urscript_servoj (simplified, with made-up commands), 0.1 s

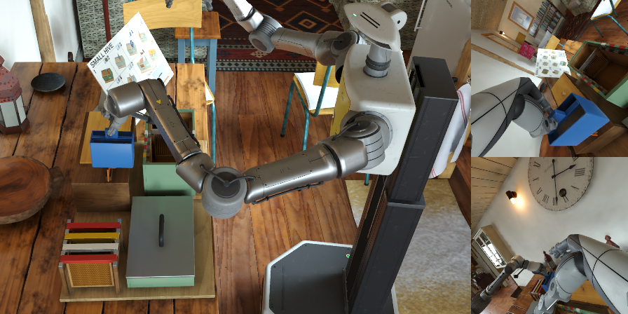R joints 51 49 7 87 -77 77 -142, 605 -222 571, -16 92 -37, 96 23 18, 104, tips 9 -10 133, 25 112 135, 7 113 135, -11 113 131. L joints 72 46 -45 87 85 -65 -37, 782 127 333, 38 1 -92, -15 99 -6, 1, tips 16 -37 134, 17 -60 135, 7 -48 68, -11 -46 60. Torso joints 716. Base. Camera 381 1365 1379, 2 -75 -67, -99 -9 6
right: servoj([0.8868, 0.8583, 0.1199, 1.5270, -1.3374, 1.3435, -2.4763])
right: rq_move(0)
right: set_thumb([0.009, -0.010, 0.133])
right: set_index([0.025, 0.112, 0.135])
right: set_middle([0.007, 0.113, 0.135])
right: set_ring([-0.011, 0.113, 0.131])
left: servoj([1.2513, 0.8073, -0.7891, 1.5252, 1.4884, -1.1349, -0.6472])
left: rq_move(252)
left: set_thumb([0.016, -0.037, 0.134])
left: set_index([0.017, -0.060, 0.135])
left: set_middle([0.007, -0.048, 0.068])
left: set_ring([-0.011, -0.046, 0.060])
set_torso([0.716])
set_base([0.000, 0.000, 0.0000])

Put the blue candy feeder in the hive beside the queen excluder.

left: servoj([1.2584, 0.7623, -0.8210, 1.6232, 1.3994, -1.1213, -0.4970])
left: rq_move(255)
left: set_thumb([0.017, -0.050, 0.130])
left: set_index([0.020, -0.048, 0.131])
set_base([0.000, 0.000, 0.0004])
